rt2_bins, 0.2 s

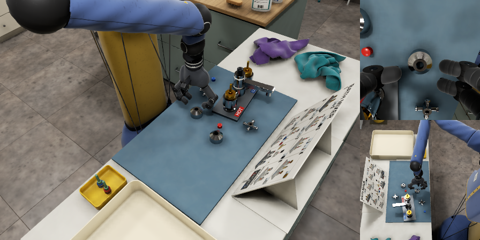R 570 -144 75, 1 0 -100, -95 -30 -1, 53, tips 0 -38 162, 15 36 164, -15 37 163. Camera 1189 -670 885, -55 39 -74, 64 76 -7

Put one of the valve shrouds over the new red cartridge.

0 128 128 108 128 128 128 168 128 128 128 128 128 128 128 128 128
